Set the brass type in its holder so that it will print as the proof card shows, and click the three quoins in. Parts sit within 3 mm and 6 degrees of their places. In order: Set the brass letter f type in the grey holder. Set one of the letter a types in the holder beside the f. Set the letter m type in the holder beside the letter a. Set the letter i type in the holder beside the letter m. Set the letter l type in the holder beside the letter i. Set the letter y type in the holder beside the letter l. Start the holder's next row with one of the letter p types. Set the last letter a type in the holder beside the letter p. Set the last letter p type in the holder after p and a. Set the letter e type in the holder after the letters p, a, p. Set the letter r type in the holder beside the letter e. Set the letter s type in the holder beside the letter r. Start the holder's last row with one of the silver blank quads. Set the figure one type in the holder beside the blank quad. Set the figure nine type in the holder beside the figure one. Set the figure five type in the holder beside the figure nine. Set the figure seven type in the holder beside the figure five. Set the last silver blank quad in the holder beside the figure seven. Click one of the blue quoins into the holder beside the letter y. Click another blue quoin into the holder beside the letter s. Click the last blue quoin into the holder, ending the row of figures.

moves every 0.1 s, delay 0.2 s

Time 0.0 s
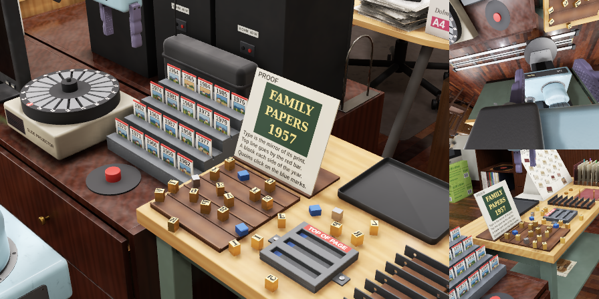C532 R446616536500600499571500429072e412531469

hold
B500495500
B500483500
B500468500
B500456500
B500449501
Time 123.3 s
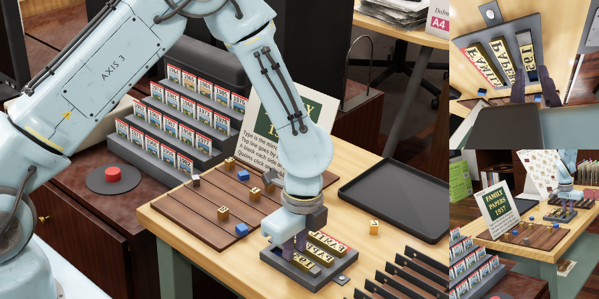C532 R531685468498600502426500433022e488565462

R539496521515525509500
R545499524519528509500
R547502524520530507500
R545503524520530504500
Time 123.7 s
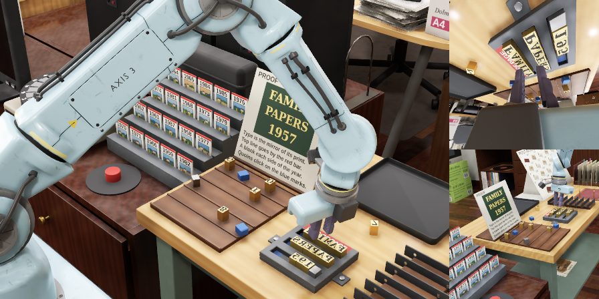C532 R547683477490597524407500462019e497572456

R543504524521529502500
R538505520518525500500
R529505515514519499500
R517504510509512499500
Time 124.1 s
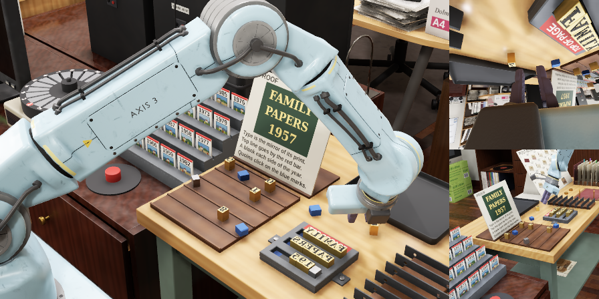C532 R565685488502585552400500504019e507583449

R508503504
hold
hold
hold
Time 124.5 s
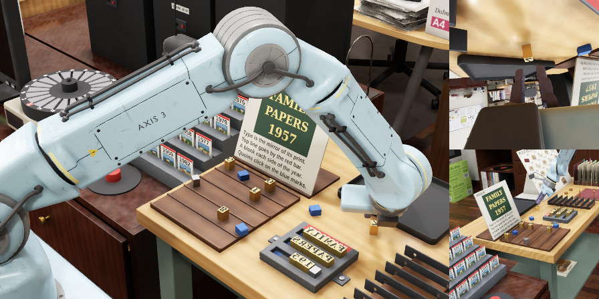C532 R569686490508581558401500515019e509586447

hold
R500502500
R500506500500501500500
R499512501
R499516501
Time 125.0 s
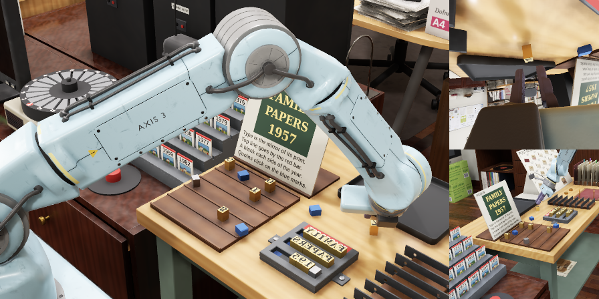C532 R569687490509581558401500515019e509587447

R499513500
R499507499500500499491
R499504499
R500502500
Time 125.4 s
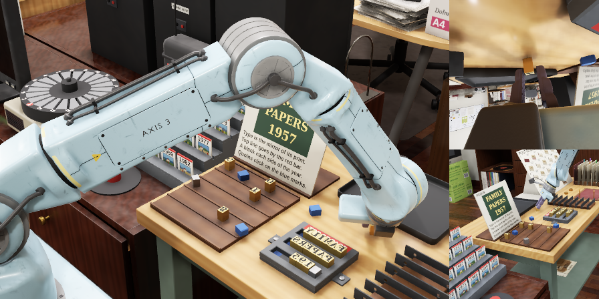C532 R569692490509581558401500515017e511590447

R500501500500500501495
hold
R500501500500500500500
hold
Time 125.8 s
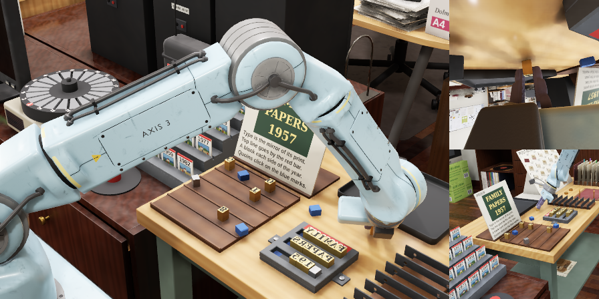C532 R569693490509581558401500515013e511590447

R500498500
R500494500
R499484500500499500500
R497476499500496500500
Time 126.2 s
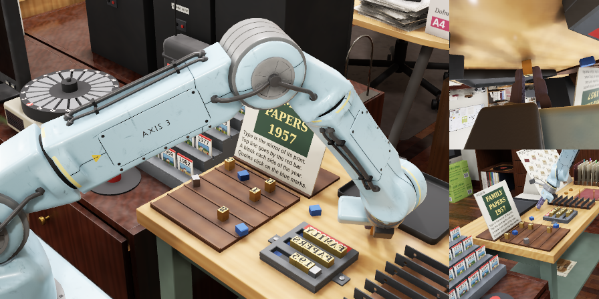C532 R569692490509581558401500515013e511589447

R492475497500486500500
R486480496500476500500
R479488494500465500500
R473495492500457500500
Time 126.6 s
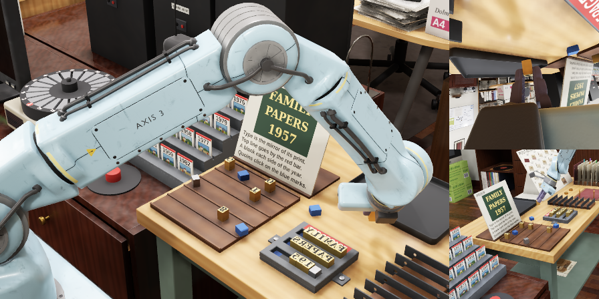C532 R565682489498581559400500496013e508584445

R470500491500454500500
R469501490499452500500
R468500490499451501500
R468501490499451501500
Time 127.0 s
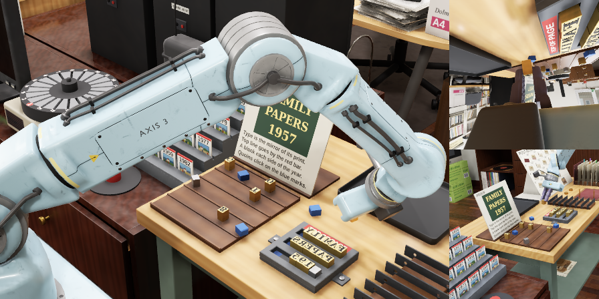C532 R553680485462581545424501435013e511587444

R468500489499452500500
R467501489500452500500
R467502488500452500500
R467503488499452500500
